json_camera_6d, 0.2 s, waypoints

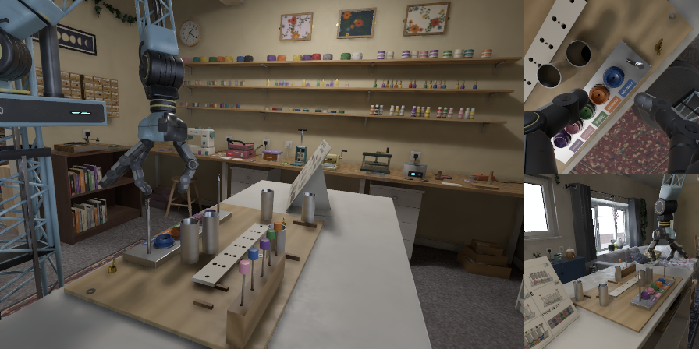R -240 27 691, 0 100 5, -96 2 -27, 58, tips 0 -42 176, 30 125 157, 0 40 179, -30 125 157. Base. Camera 369, 5 -98 -21
{"arm": {"position": [-0.240, 0.027, 0.691], "rotation": [0.266, 0.052, -0.963, -0.964, 0.016, -0.265], "gripper": 0.058, "thumb": [0.000, -0.042, 0.176], "index": [0.030, 0.125, 0.157], "middle": [0.000, 0.040, 0.179], "ring": [-0.030, 0.125, 0.157]}, "base": [0.000, 0.000, 0.000]}

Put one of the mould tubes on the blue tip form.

{"arm": {"position": [-0.223, 0.016, 0.677], "rotation": [0.539, 0.073, -0.839, -0.842, 0.073, -0.534], "gripper": 0.057, "thumb": [0.000, -0.042, 0.176], "index": [0.030, 0.126, 0.156], "middle": [0.000, 0.039, 0.179], "ring": [-0.030, 0.126, 0.156]}, "base": [0.000, 0.000, 0.000]}
